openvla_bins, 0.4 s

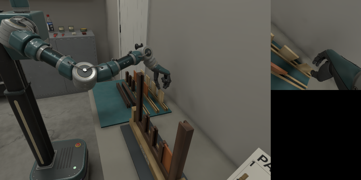R 151 -19 914, 7 96 28, 94 -16 29, 20, tips 15 29 124, 24 65 126, 6 64 125, -10 40 66, -21 39 59. Base. Camera 571, 1 -86 -51

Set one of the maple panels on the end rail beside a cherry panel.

128 141 135 128 128 128 53 128 128 128 128 128 128 128 128 128 128 128 128 128 128 128 128 128 128
